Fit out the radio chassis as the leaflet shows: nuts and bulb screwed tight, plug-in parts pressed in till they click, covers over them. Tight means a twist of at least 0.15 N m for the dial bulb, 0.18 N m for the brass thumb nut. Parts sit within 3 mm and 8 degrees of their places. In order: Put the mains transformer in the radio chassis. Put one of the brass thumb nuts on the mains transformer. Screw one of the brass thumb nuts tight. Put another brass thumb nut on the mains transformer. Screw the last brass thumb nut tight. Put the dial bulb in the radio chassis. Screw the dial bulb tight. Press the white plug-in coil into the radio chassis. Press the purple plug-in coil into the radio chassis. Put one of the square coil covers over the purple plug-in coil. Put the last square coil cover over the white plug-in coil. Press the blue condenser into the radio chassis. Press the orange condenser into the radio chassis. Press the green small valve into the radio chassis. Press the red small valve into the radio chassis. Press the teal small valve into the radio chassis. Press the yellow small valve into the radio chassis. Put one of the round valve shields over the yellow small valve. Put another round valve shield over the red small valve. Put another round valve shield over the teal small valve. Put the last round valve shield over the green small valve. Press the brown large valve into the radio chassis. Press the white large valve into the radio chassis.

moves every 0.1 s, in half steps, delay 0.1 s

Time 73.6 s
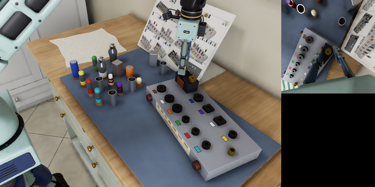C541 R538613422500600500532500595038e467517376

hold
hold
hold
hold
hold
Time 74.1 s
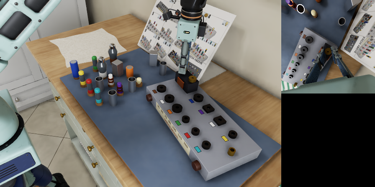C541 R538613422500600501532499595025e467517375

R500500500500508500500
R500500500500544500500
R500500500500582500500
R500500500498600500500
R500500500498602500500
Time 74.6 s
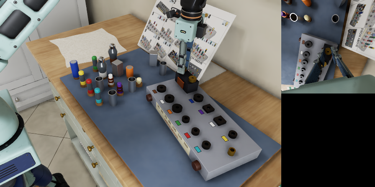C541 R538613422501600501575499566024e466517378

R500500500500604500500
R500500500500604500500
R500500500500602500500
R500500500500604500500e487506527
R500500500500604500500
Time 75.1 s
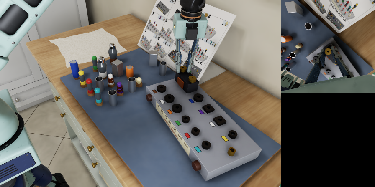C541 R538613422501600501599499484024e462517384

R500500500500604500500
R500500500500602502500
R500500500500604502500
R500500500500604500500
R500500500500602500500
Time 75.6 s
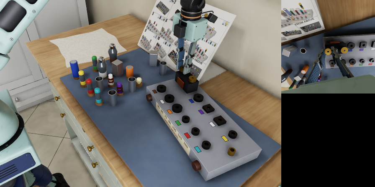C541 R538613422501600501532500405024e459519390

R500500500500602500500
R500500500500604500500
R500500500500602500500
R500500500500606500500e489512525
R500500500500604500500
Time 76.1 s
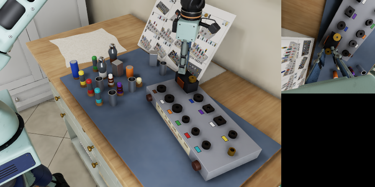C541 R538613422501600501439501421024e457522395

R500500500500604500500
R500500500500600500500
R500500500500602500500
R500500500500604500500
R500500500500604500500e489516521
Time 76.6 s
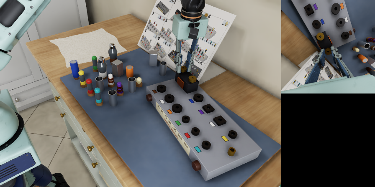C541 R538613422500600501400500506024e455525400

R500500500500604500500
R500500500500604500500
R500500500500602500500
R500500500500598500500
R500500500500560500500
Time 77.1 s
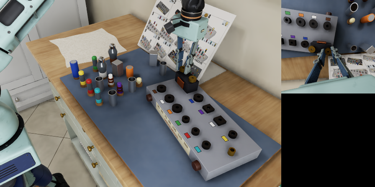C541 R538614422501600501441500581024e452529405

hold
hold
R500500500500500500500
hold
R500500500500500500514
hold
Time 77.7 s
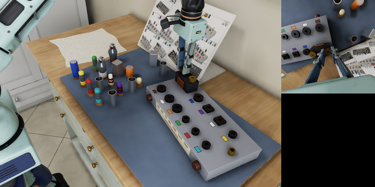C541 R538614422501600501456500590026e452529405

hold
hold
R500500500500492500500
R500500500500454500500
R500500500500414500500e505490490
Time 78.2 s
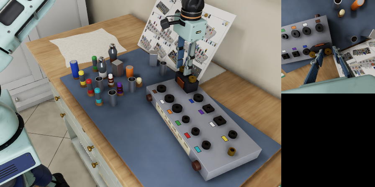C541 R538614422501600501450500587038e453528405

R500498500500398500500
R498500502500394500500
R500500500500390500500
R500500498500392500500
R500498500500394500500
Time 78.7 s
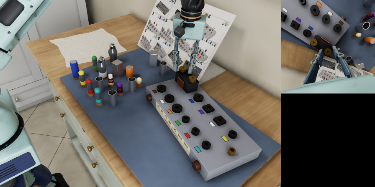C541 R538614422500600501400500496038e455524400

R500500500500394500500e507490484
R500500500500392500500
R500500500500394500500
R500500500502394500500
R500500500500392500500
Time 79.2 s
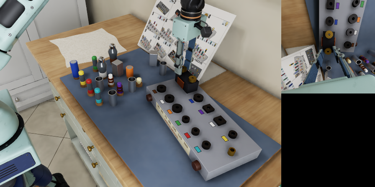C541 R538613422501600501442501419038e457521394

R500500500500394500500
R500498502500392500500
R500500498500392500500
R500500498500392500500e509496482
R500500500500394500500
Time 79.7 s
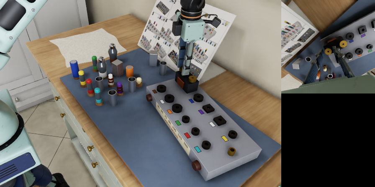C541 R538614422501600501540500408038e460519389

R500500502500394500500
R500500500500394500500
R500500498500394500500
R500500500500392500500
R500500500500394500500
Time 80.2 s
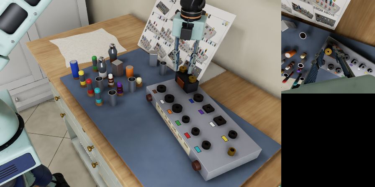C541 R538613422501600501600499495038e463518383

R500500500500392500500
R500500500500394500500
R500500500500394500500e509498484
R500500500500396500500
R500500502500418500500
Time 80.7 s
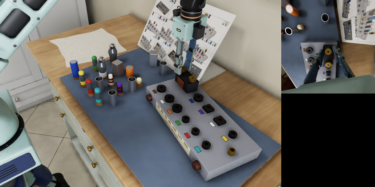C541 R538613422501600501557499582038e466517377

R500500500500442500500
R500500500500470500500
R500500500500490500500
hold
R500500500500502500462
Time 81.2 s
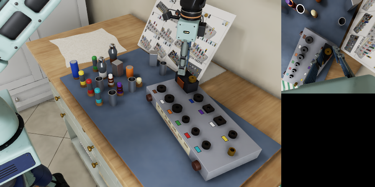C541 R538613422501600500532499595038e467517376

hold
hold
hold
hold
hold
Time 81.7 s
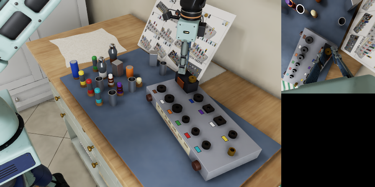C541 R538613422501600500533499594024e467517376

R500500500500506500500
R500500500500542500500
R500500500500582500500
R500500500500600500500
R500500500500604500500
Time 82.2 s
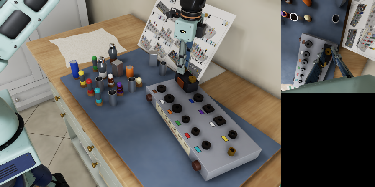C541 R538613422501600501568499573024e466517379

R500500500500602500500
R500500500500604500500
R500500500500602500500
R500500500500602500500e485502525
R500500500500604500500
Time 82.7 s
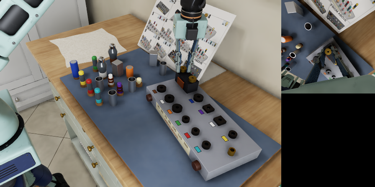C541 R538613422500600501597500474024e463518384

R500500500500604500500
R500500500500604500500
R500500500500602500500
R500500500500604500500
R498500500500604500500
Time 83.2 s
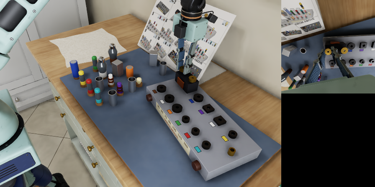C541 R538614422501600501542501409024e460519390

R498500500500604500500
R498500500500604500500
R500500500500604500500e489514525
R500500500500604500500
R500500500500604500500
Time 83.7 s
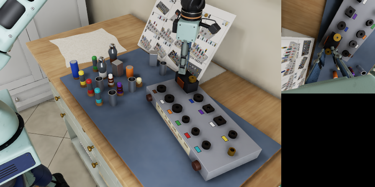C541 R538614422501600501439501421024e456522395

R498500500500602500500
R500500502500604500500
R500500502500602500500
R500500502500602500500
R500500502500604500500
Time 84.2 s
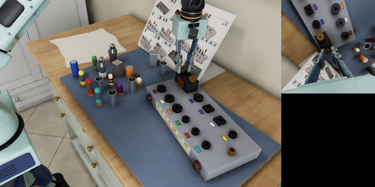C541 R538614422501600501400501497024e454525400

R500500502500604500500e491518522
R500500502500604500500
R500500502500604500500
R500500502500596500500
R500500502500560500500
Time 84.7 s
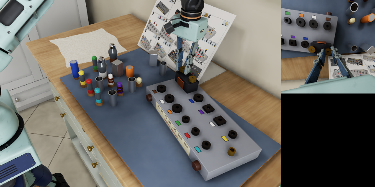C541 R538614422501600501441500581024e452529405

R500500500500520500500
hold
hold
R500500500500500500514
hold
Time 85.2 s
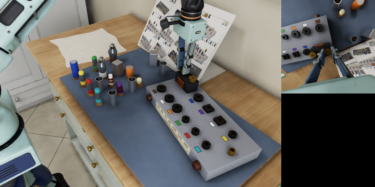C541 R538614422501600500457500590024e452529406

hold
hold
hold
R502500500
R500500500500474500500
R500500500500432500500e504492492
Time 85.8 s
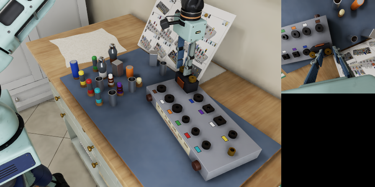C541 R538614422501600500455500589038e452529405

R500500500500402500500
R500500500500394500500
R500500500500392500500
R500500498500394500500
R500498500500394500500e507488484
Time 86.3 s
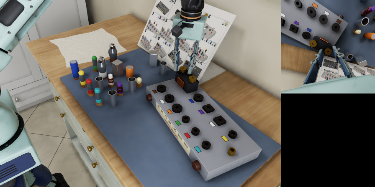C541 R538614422501600501401501516038e454525400

R500500500500394500500
R500500502500394500500
R500500500500394500500
R500500500500392500500
R500498500500394500500
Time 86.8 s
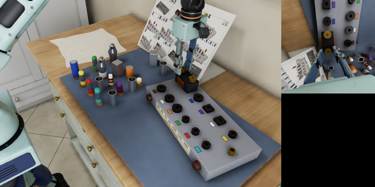C541 R538614422501600501435501424038e457521395

R500500500500394500500
R500500498500392500500
R500500498500394500500e509494484
R500500500500394500500
R498500502500392500500
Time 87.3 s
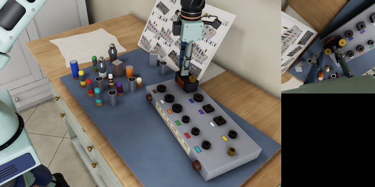C541 R538614422501600501529501404038e459519390

R500500500500392500500
R500500500500394500500
R500500500500392500500
R500500500500392500500
R500500500500394500500
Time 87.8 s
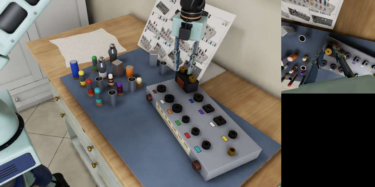C541 R538614422501600501597500475038e463518383

R500500500500394500500
R500500500500394500500
R500500500500390500500
R500500500500392500500e509500484
R500500500500406500500
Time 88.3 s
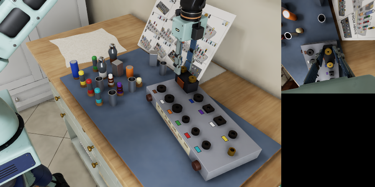C541 R538614422500600501565499576038e466517378

R500500500500428500500
R502500500500456500500
R500500500500480500500
hold
hold
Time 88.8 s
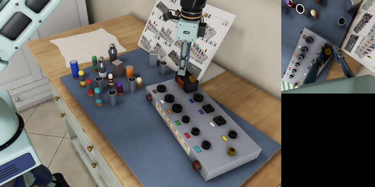C541 R538614422500600500532499595038e467518376

R500500500500502500462
hold
hold
hold
hold
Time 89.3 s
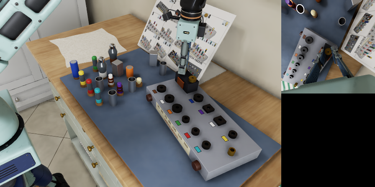C541 R538614422500600500533499594024e467518376

hold
R500500500500522500500
R500500500500564500500
R500500500500594500500
R500500500500602500500
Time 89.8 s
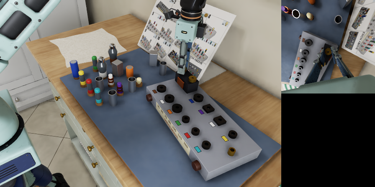C541 R538614422500600501568499573024e466517378

R500500500500602500500
R500500500500602500500
R500500500500602500500
R500500500500604500500
R500500500500604500500e485502527
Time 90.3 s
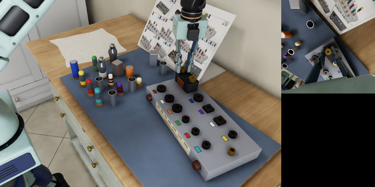C541 R538614422500600501599500484024e463518383

R500500500500604500500
R500500500500604500500
R500500500500602500500
R500500500500604500500
R498500500500602500500
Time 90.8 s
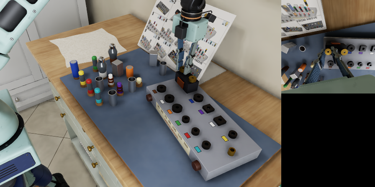C541 R538614422501600501550501413024e460519389

R498500500500602500500
R498500500500606502500
R498500500500604502500
R498500500500602500500
R498500500500602500500e489514525
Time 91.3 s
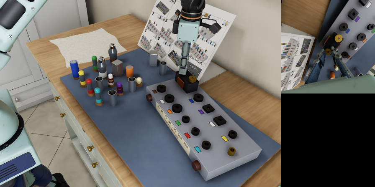C541 R538614422501600501448501415024e457521394

R498500500500604500500
R500500502500604500500
R500500502500604500500
R500500502500602500500
R500500502500602500500
